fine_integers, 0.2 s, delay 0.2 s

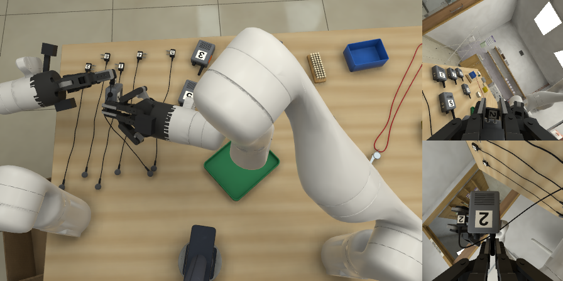R 280 226 198, 16 97 -19, -78 1 -63, 7. L 356 267 200, 34 -94 9, -50 -10 86, 23. Camera -7 -24 922, 32 4 -95, 14 -99 0
27960,22619,19811,-15462,8944,5162,702,35551,26724,19967,15157,-1330,7055,2285

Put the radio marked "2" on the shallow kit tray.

29291,22514,20482,-15232,8801,4728,0,34826,26542,19587,15170,-1462,6941,1355
